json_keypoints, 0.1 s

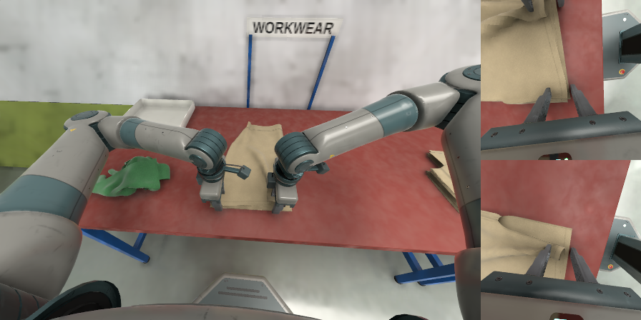R 409 -89 24, 9 0 -100, -100 -1 -9, 50. L 403 101 24, 8 0 -100, -100 -1 -8, 51. Base. Head 5 47. Camera 135 7 521, 68 6 -73, 8 -100 0
{"right": {"points": [398.1, -89.0, 143.6, 443.5, -88.9, 27.1, 373.9, -89.6, 21.0]}, "left": {"points": [393.2, 100.4, 143.8, 367.8, 100.2, 21.3, 438.1, 101.0, 27.1]}, "base": [0.0, 0.0, 0.000], "head": [0.085, 0.819]}

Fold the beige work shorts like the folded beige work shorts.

{"right": {"points": [397.6, -88.4, 138.6, 442.9, -88.1, 22.1, 373.4, -88.7, 15.9]}, "left": {"points": [392.9, 100.8, 139.0, 367.7, 100.3, 16.4, 438.0, 101.1, 22.3]}, "base": [0.0, 0.0, 0.001]}
